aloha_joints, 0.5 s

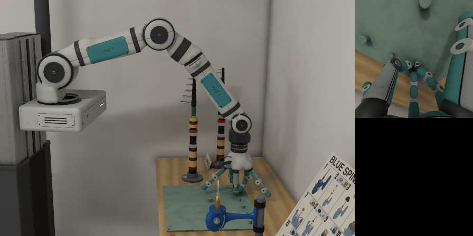R joints -8 64 79 0 37 -75, 667 83 15, 0 0 -100, 13 99 0, 15, tips 0 -15 147, 112 -36 130, 9 13 147, -9 13 146, -111 -36 131. Torso joints 744. Camera 629 -1504 681, -11 96 -25, 99 11 1
[-0.134, 1.116, 1.372, 0.007, 0.653, -1.310, 0.09, 0.000, -0.015, 0.147, 0.112, -0.036, 0.130, 0.009, 0.013, 0.147, -0.009, 0.013, 0.146, -0.111, -0.036, 0.131, 0.744]

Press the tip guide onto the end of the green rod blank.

[-0.134, 1.084, 1.393, 0.006, 0.663, -1.310, 0.00, 0.000, -0.012, 0.146, 0.112, -0.036, 0.130, 0.004, 0.005, 0.147, -0.004, 0.005, 0.146, -0.113, -0.036, 0.129, 0.744]
